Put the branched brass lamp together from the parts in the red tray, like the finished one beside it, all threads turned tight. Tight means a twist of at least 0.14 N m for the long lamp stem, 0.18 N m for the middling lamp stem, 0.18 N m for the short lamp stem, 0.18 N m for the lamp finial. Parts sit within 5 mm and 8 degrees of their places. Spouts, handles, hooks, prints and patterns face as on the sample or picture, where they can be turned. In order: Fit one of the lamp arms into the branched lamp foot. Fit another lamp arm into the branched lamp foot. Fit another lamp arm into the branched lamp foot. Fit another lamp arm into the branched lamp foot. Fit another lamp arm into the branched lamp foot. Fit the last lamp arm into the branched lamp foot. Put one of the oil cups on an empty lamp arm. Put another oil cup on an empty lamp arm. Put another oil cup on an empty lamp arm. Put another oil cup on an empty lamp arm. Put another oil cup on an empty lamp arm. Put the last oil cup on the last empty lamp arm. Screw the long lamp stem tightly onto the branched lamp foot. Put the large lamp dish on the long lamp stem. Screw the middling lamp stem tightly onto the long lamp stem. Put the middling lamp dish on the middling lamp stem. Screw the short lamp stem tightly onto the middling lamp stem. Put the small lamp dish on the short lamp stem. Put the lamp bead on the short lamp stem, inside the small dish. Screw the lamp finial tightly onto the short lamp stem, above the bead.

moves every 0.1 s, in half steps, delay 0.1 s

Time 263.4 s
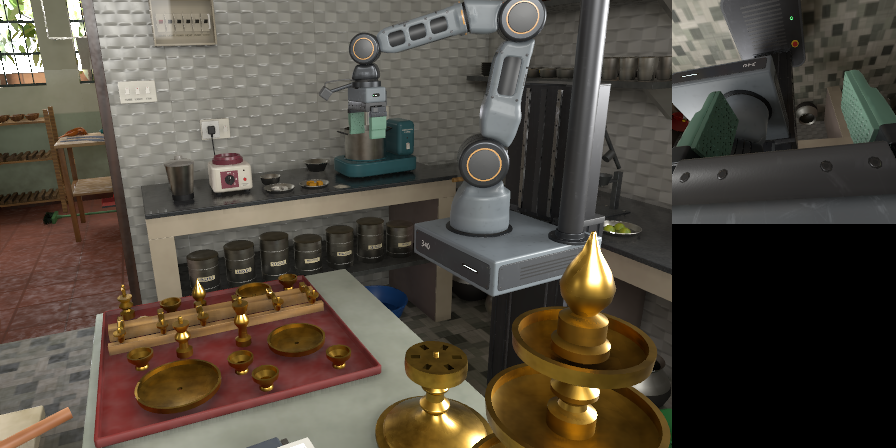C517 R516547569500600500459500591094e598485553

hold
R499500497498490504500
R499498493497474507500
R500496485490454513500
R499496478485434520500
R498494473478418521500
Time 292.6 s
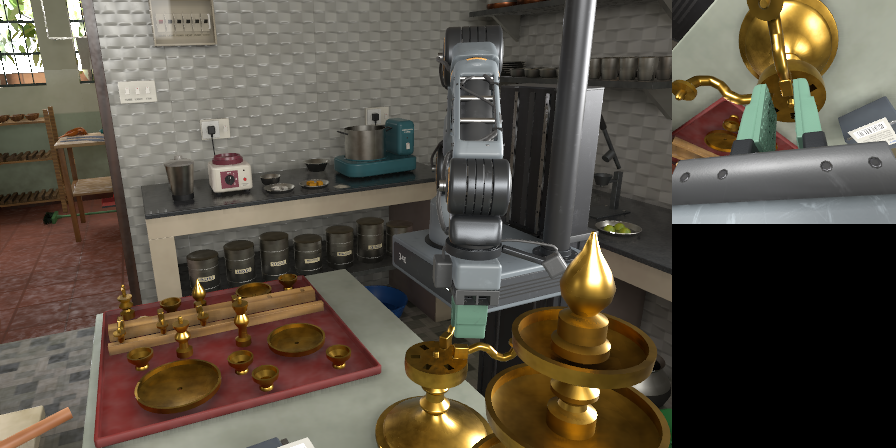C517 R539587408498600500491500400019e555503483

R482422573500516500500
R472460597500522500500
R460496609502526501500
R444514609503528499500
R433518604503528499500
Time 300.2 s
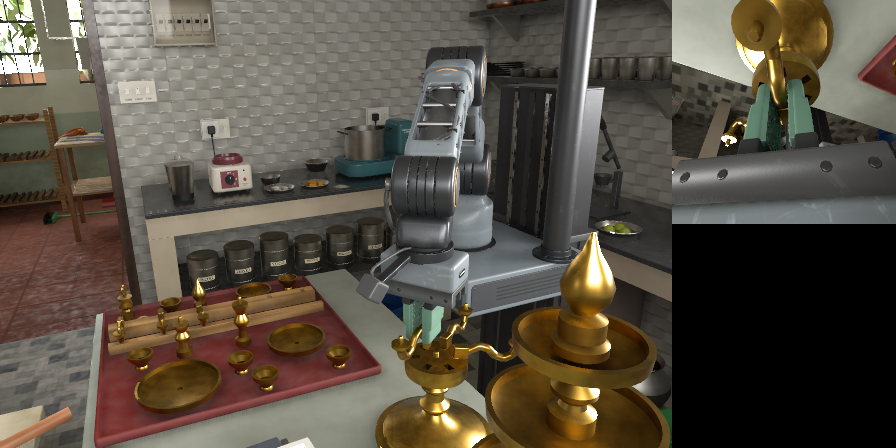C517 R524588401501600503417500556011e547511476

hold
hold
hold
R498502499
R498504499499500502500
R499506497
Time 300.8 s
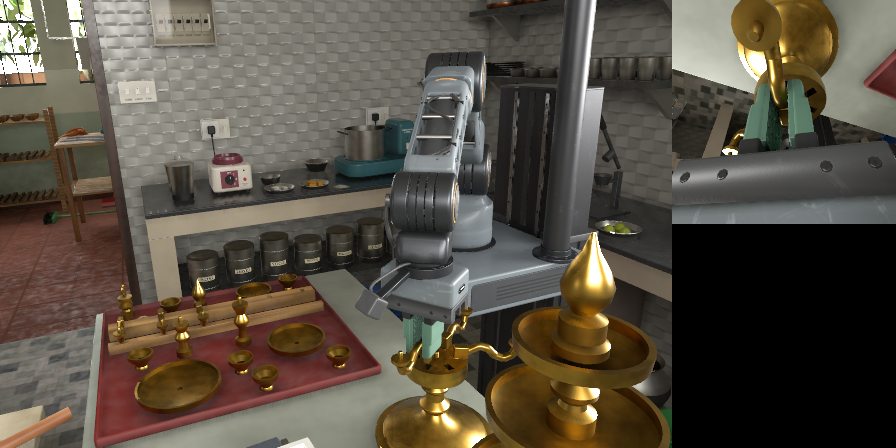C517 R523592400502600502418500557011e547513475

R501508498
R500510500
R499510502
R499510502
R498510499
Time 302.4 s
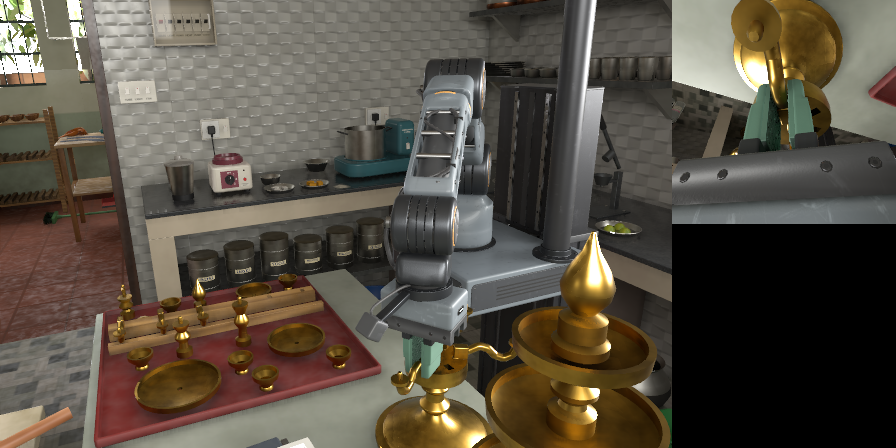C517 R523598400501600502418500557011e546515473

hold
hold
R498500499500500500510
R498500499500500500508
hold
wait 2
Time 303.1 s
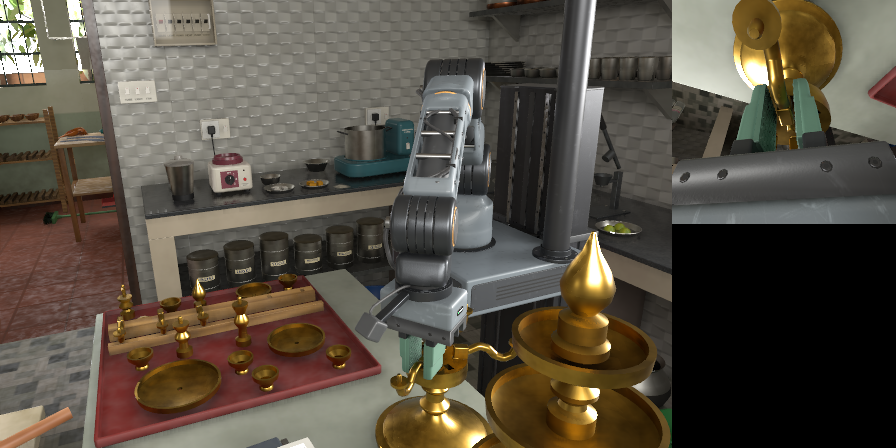C517 R523598400501600502418500557019e546515473

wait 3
R500482500
R500458500
R500428504
R498408514500498500507
R491406542500492500500
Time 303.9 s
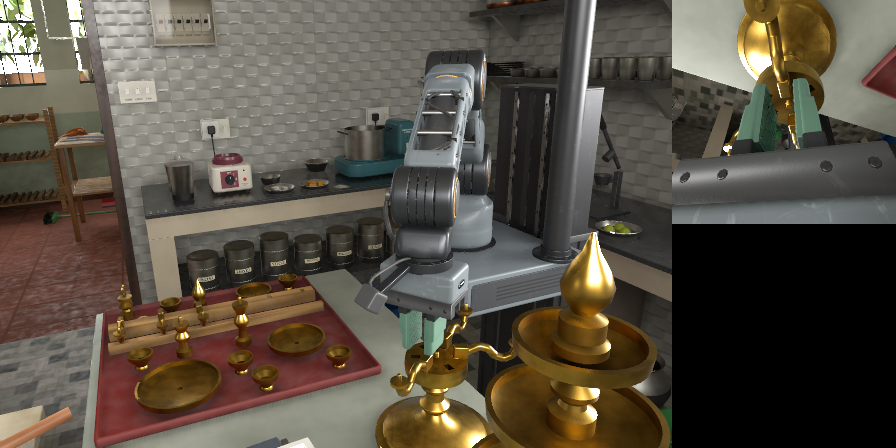C517 R523587401501600502418500557019e547512476

R482420573500486500500
R469458598500480500500
R457494610500476500500
R444514611503476499500
R433516606503476499500
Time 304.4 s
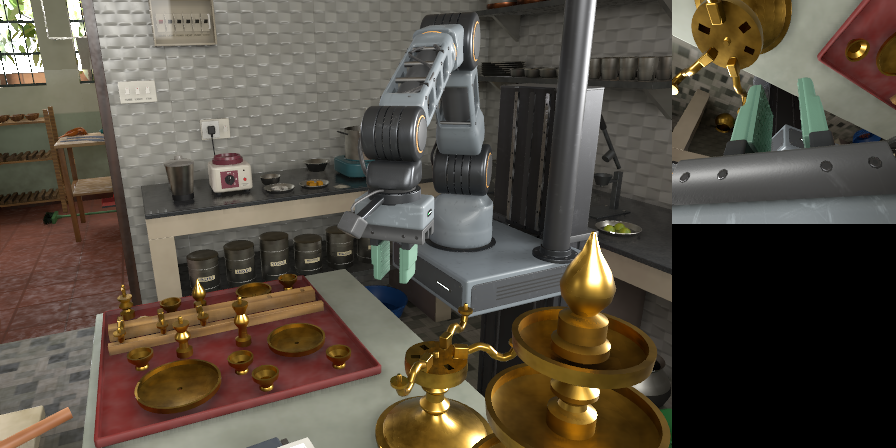C517 R515575423501600501410500543026e548497493

R424518600502476501500
R420518596502476501500
R417518593502474501500
R413518591502474501500
R413518591502476501500
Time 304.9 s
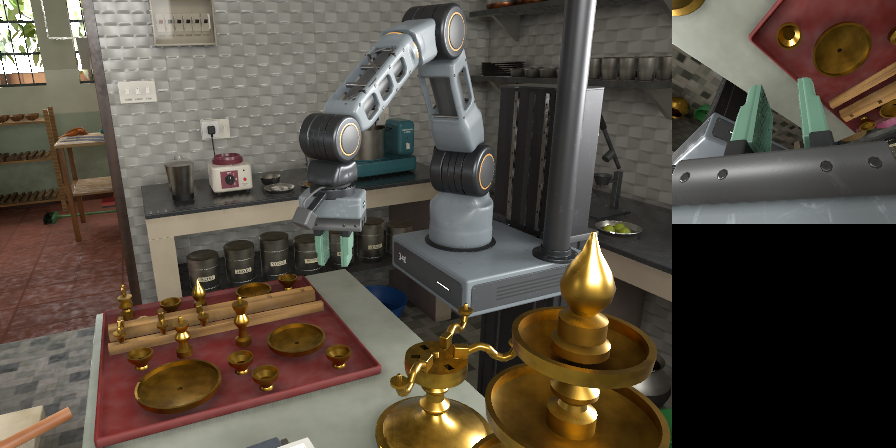C517 R493579449500600502402500520026e543492505

R411518590502476501500
R410518588502476501500
R406516586502476501500
R405518583502476501500
R404518581502476501500
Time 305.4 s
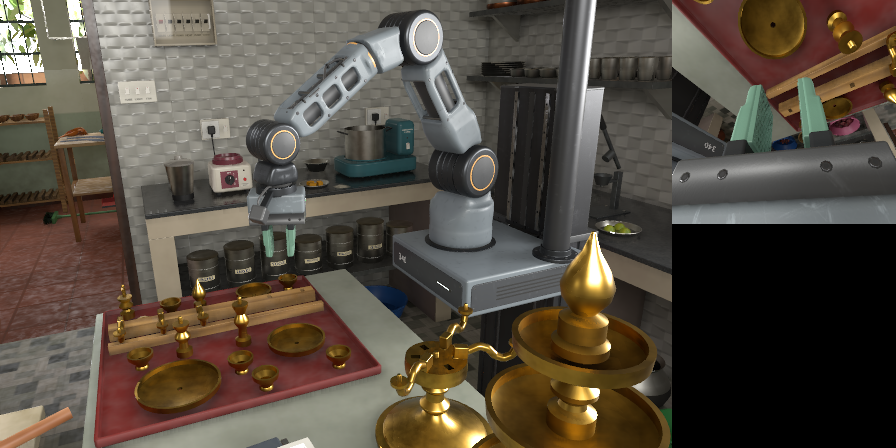C517 R468583473500600503400500498026e533494511

R401518579502476501500
R396518575502476501500
R390518564502474501500
R387524550502476501500
R395546536502478501500
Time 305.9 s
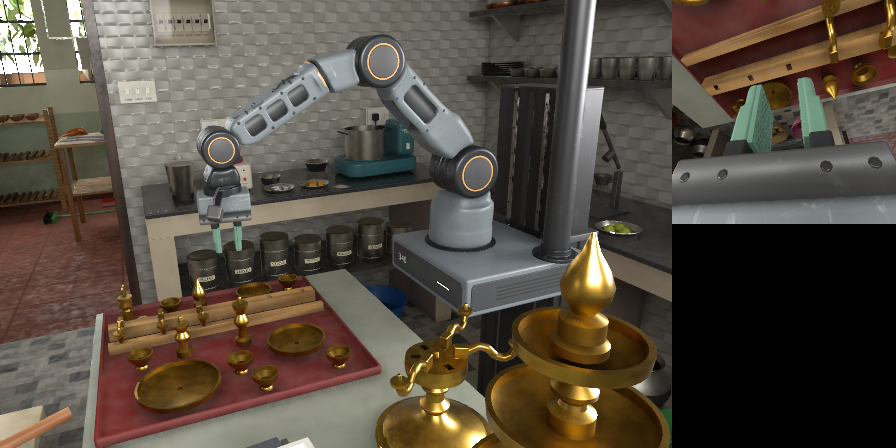C517 R440588491499600504403500475026e516504515

R411572525502482501500
R440592513501488503500
R468596504
R487576499499498502500
R496550498
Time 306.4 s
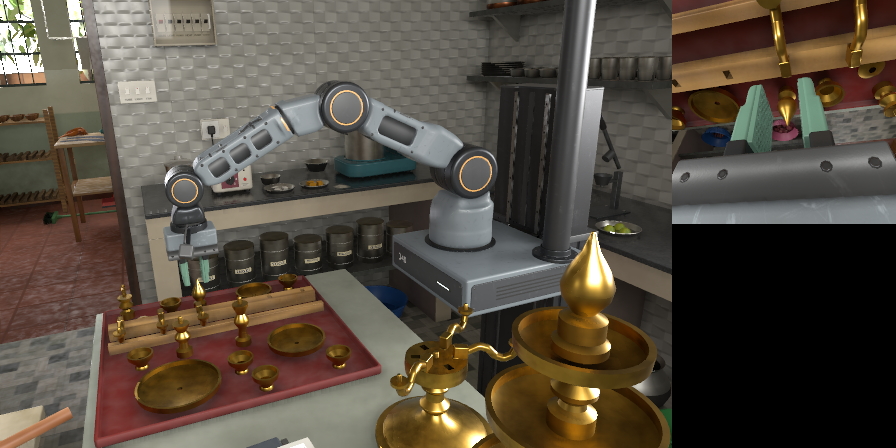C517 R423608496498600504407500464026e500524515

R500524500
hold
hold
hold
R500514500
R502530501498502499500
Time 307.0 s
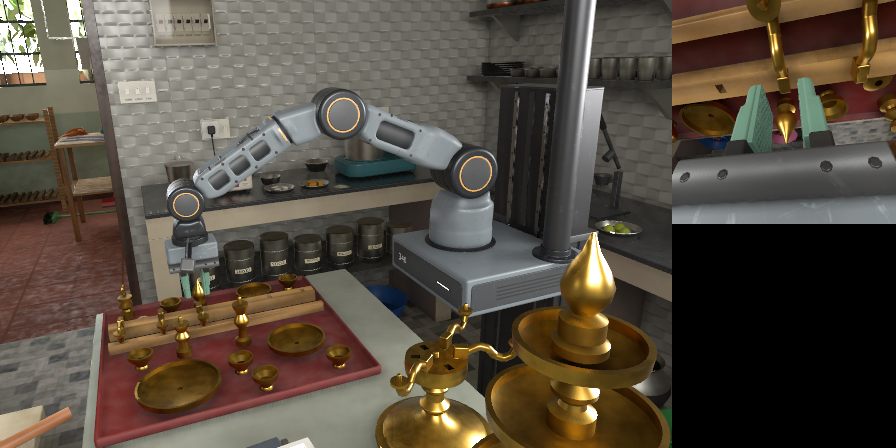C517 R423613496498600504407500464026e498528515

R501540503
R501542503
R499534502
R499524502
R499512502
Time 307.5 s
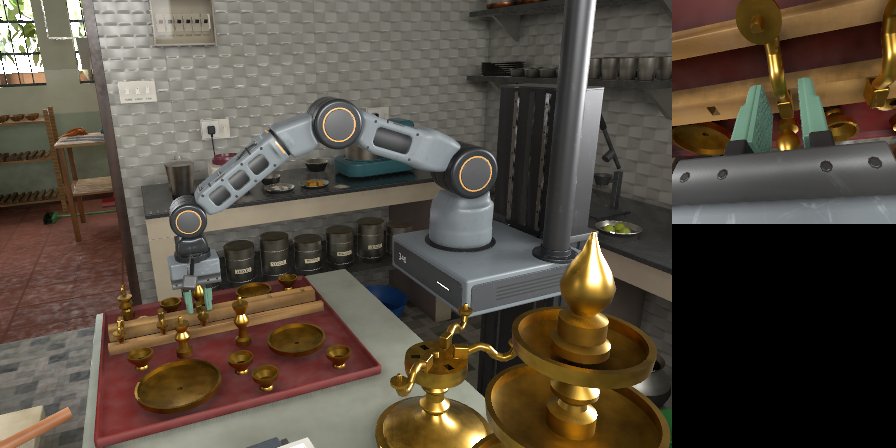C517 R423622496499600503407500464026e496533515

hold
hold
R500500500500500500474
hold
hold
hold
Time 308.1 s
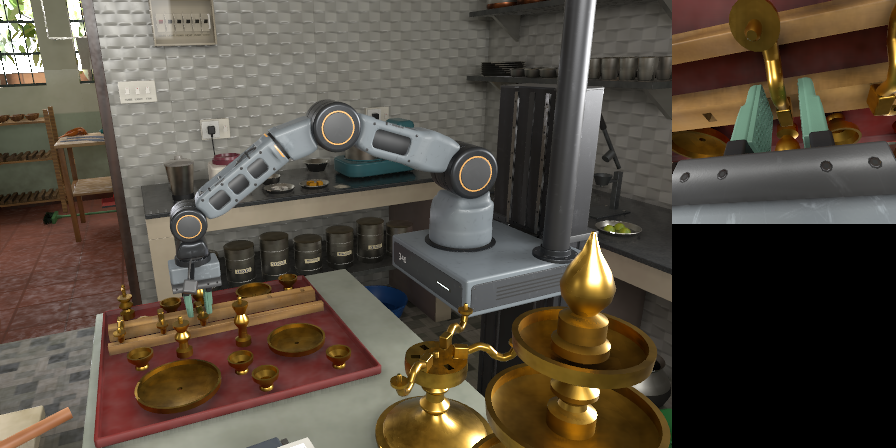C517 R423624496498600503407500464022e495533515

hold
hold
hold
hold
R500478500
R500454500
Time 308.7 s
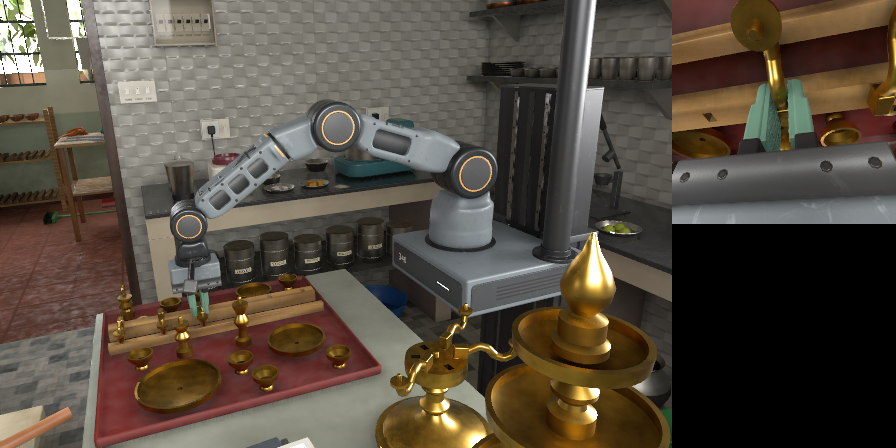C517 R423624496499600503407500464011e495533515

R503424499
R508404492500504500500
R527400472500518500500
R552412450500532500500
R570430432500544500500
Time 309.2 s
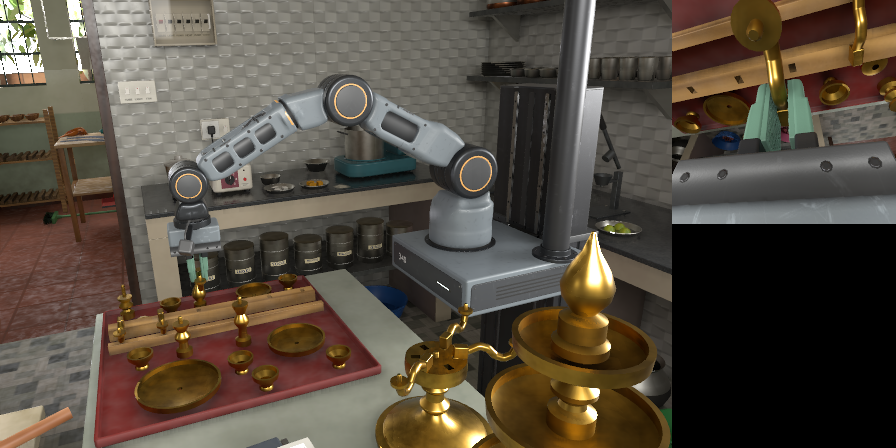C517 R428601492498600503404499473011e502521515

R582448422501550498500
R588462418501554498500
R590470417498556499500
R591478415498556499500
R591482415498556499500
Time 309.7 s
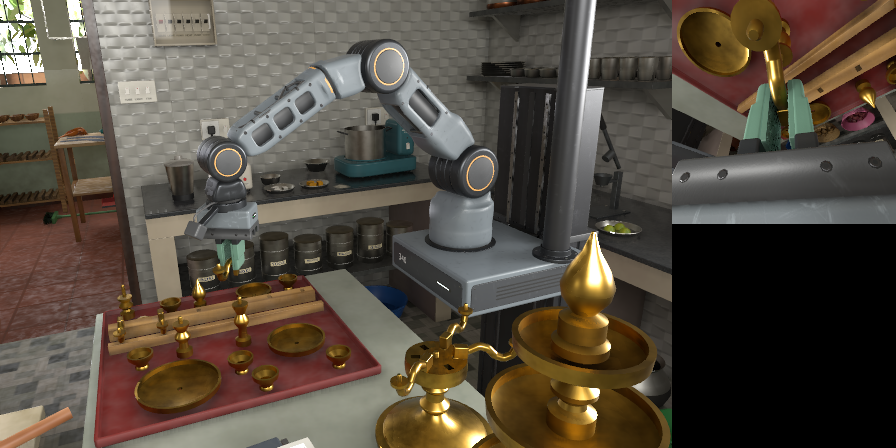C517 R451589472500600503402499521011e517506508

R590486412500556500500
R590488412500556500500
R592490413498556499500
R592492413498556499500
R592492413498558499500
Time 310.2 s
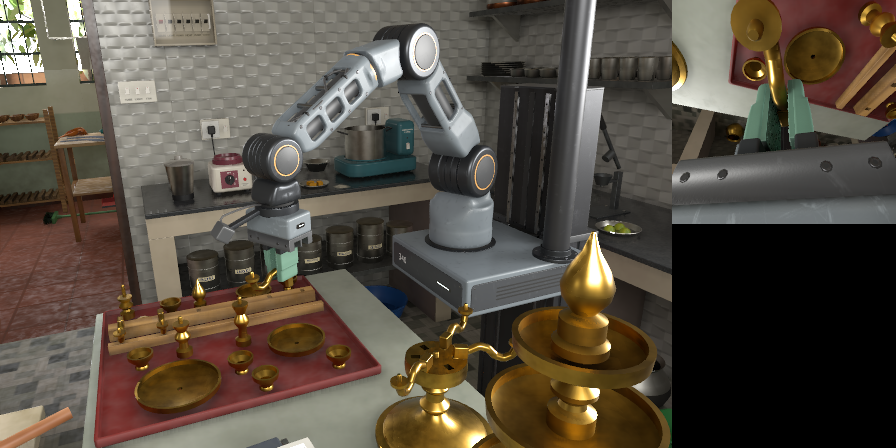C517 R476586449501600503426499568011e530500501

R592496413498558499500
R589496414500556500500
R590498412500556500500
R592502413498558499500
R589504414497556501500
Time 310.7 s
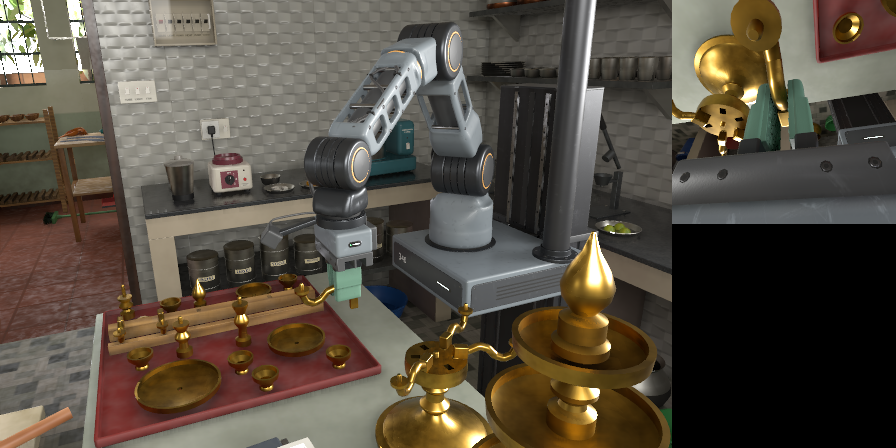C517 R502585426503600502471499596011e539501492

R582512422497550501500
R570522434500544500500
R541530461500528500500
R515532485498512499500
R501520498
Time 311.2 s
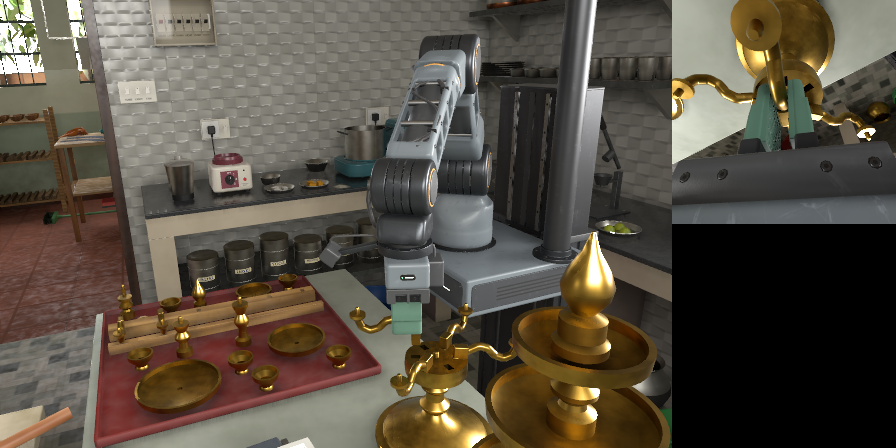C517 R519590410502600501508499600011e546506482

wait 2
R500500500
hold
R500502500
R497504501
R497508501
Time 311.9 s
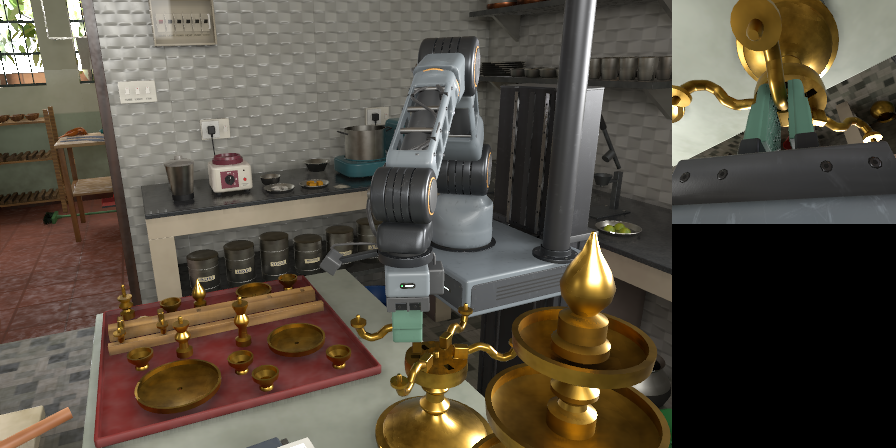C517 R519592409503600500509500600011e546507481

R500510500
R500510500
R500508500
R499508502
R500510500
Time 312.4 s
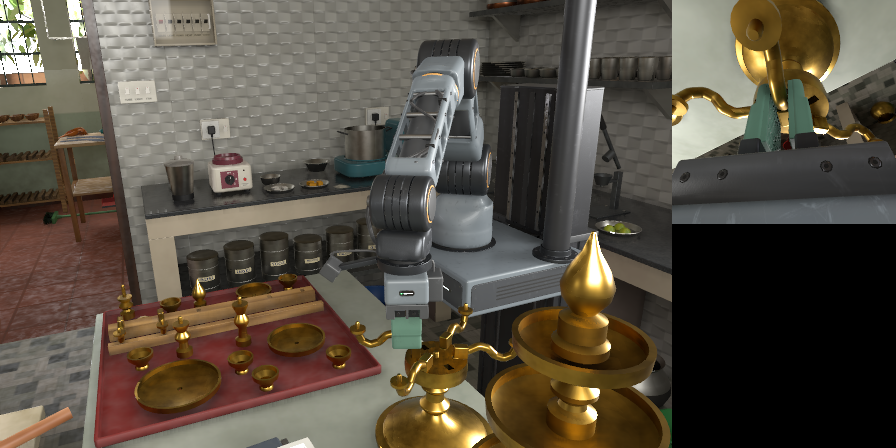C517 R519595409503600500509500600011e545508480

R500510500
R500510500
R499510502
R500510500
R500508500
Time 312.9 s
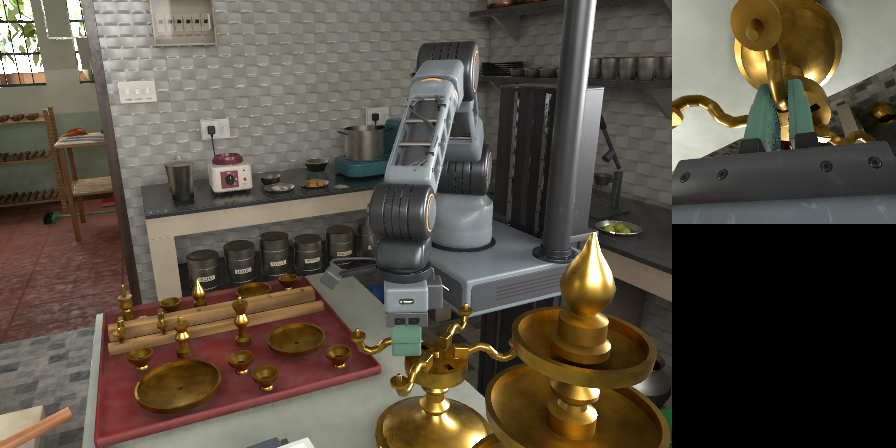C517 R519597410503600500509500600011e545509480

R500508500
hold
hold
R500502500500500500510
R500502500500500500508
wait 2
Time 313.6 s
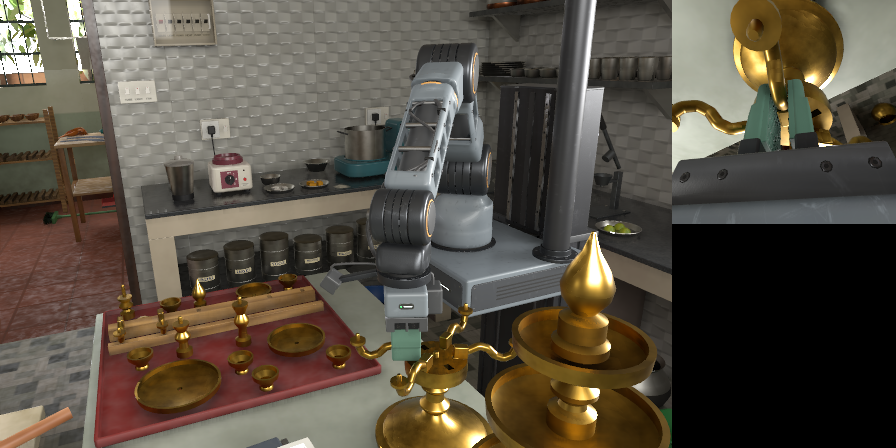C517 R519599409503600500509500600011e545509479

hold
hold
hold
hold
R500480500
R499458502
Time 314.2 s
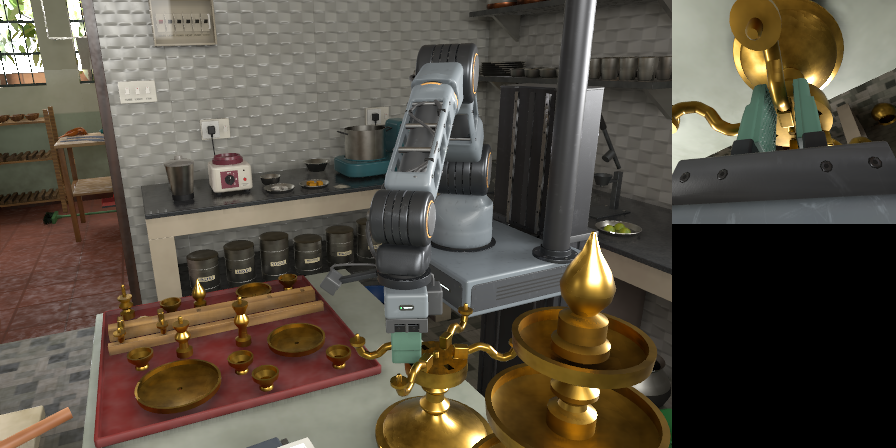C517 R519599409503600500509500600019e544510479

R487434510499498502500
R470422520499498502515
R440430537501498503500
R414452552502496505500
R400474561502496505500
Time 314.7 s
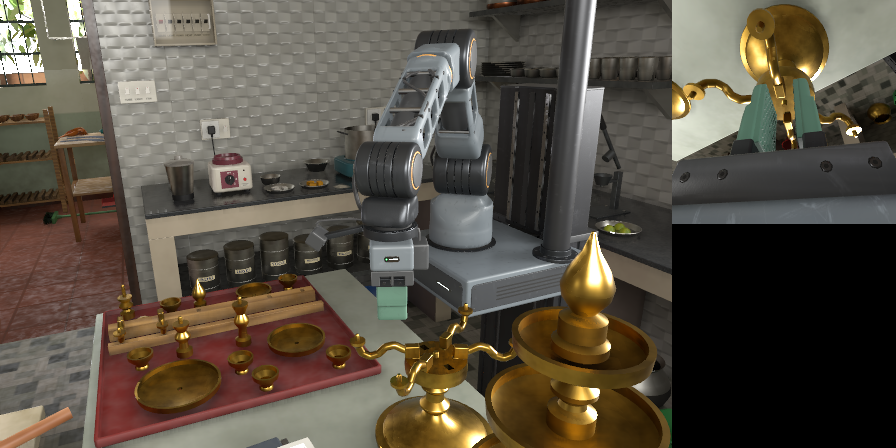C517 R512583414501600500508500600019e544503486

R396488564502496505500
R396496564501496507500
R396502564501496507500
R396506564501494507500
R396510564501494507500
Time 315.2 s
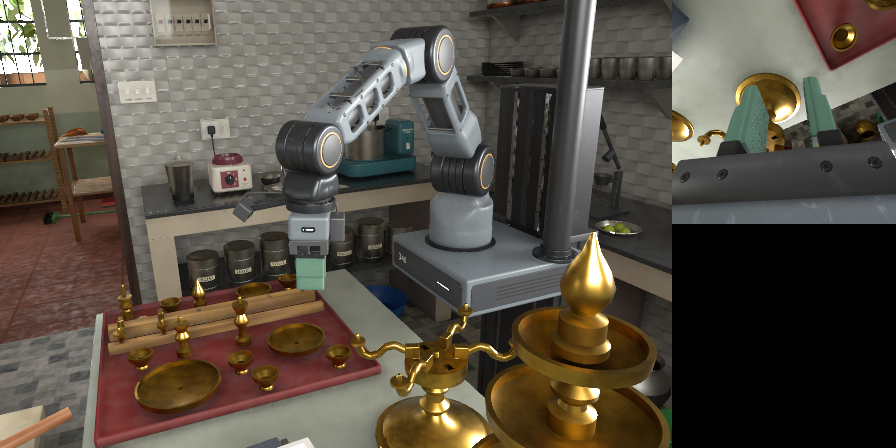C517 R484579430496600500504500600034e535502493

R398514565501496507500
R398516565501496507500
R398518565503496508500
R396520564503496508500
R399524563502496505500
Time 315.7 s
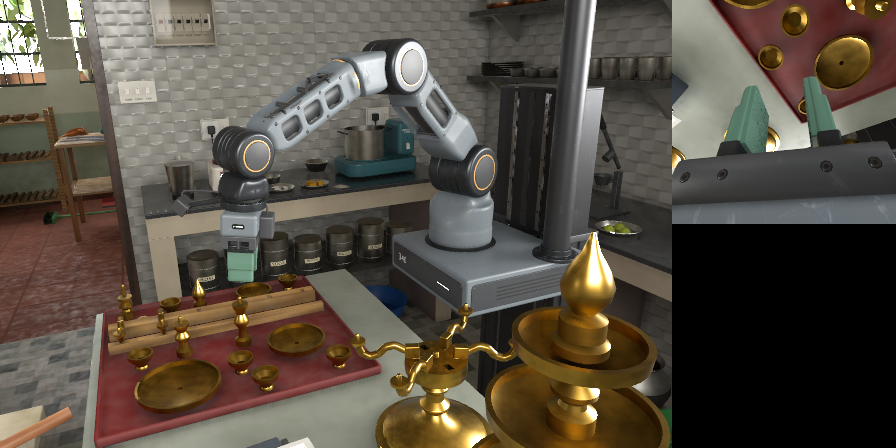C517 R455583448490599501499498600034e522507498

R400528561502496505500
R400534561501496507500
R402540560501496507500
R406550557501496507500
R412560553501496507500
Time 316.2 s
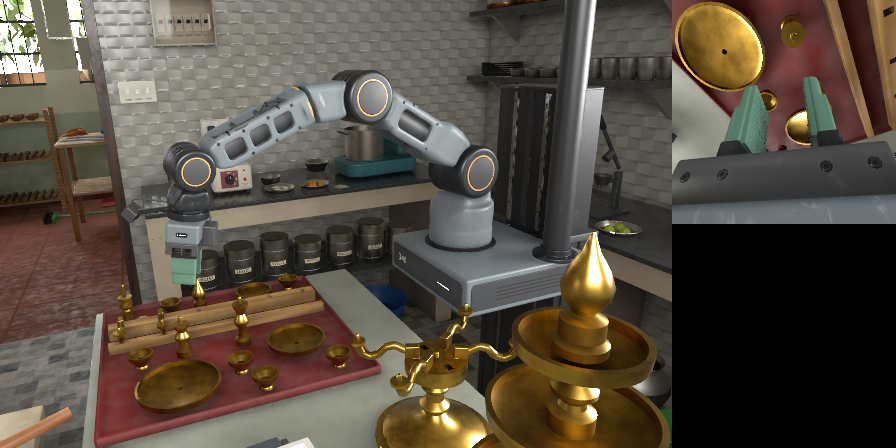C517 R427591464485599502495497600034e507521502

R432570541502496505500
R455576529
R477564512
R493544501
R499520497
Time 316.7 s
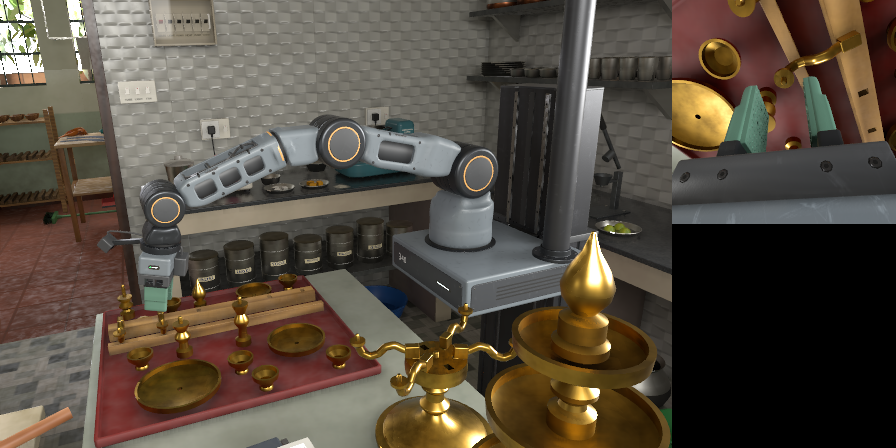C517 R411609474482598503493495600034e496541505

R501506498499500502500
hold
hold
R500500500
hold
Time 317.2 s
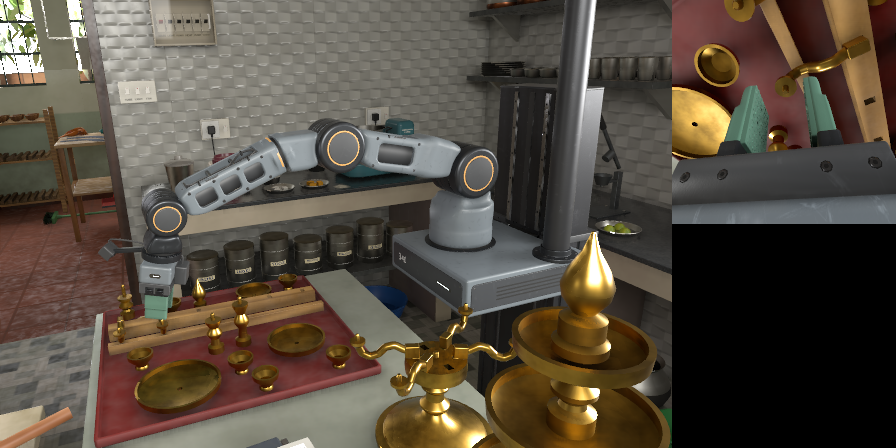C517 R411612473481598503493496600034e496542504

R502510501
R504530502
R503542503501500498500
R501540503
R501528503
